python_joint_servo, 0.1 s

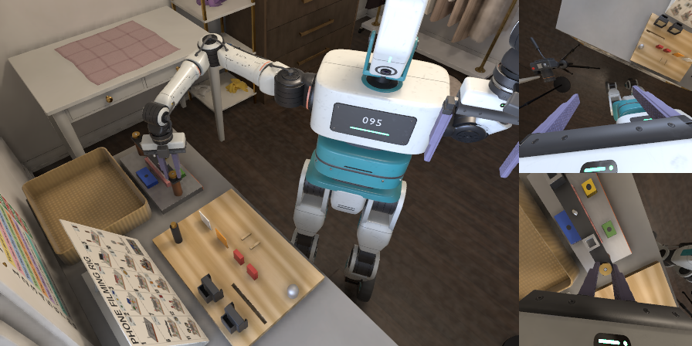R joints 85 115 -95 107 -91 80 -30, 230 -588 129, 0 0 -100, -38 92 0, 29. L joints 162 33 -118 90 147 -108 51, 325 183 536, 0 0 -100, 0 -100 0, 128. Torso joints 387. Base. Camera 915 -40 1052, -63 -22 -75, -32 95 -1
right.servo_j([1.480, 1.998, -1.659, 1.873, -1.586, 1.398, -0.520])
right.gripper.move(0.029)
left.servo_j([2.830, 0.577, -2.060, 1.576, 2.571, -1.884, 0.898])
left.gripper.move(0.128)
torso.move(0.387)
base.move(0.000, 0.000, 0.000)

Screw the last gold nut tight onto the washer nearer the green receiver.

right.servo_j([1.467, 2.003, -1.644, 1.879, -1.580, 1.398, -0.047])
right.gripper.move(0.019)
left.servo_j([2.831, 0.573, -2.058, 1.565, 2.573, -1.892, 0.895])
torso.move(0.385)
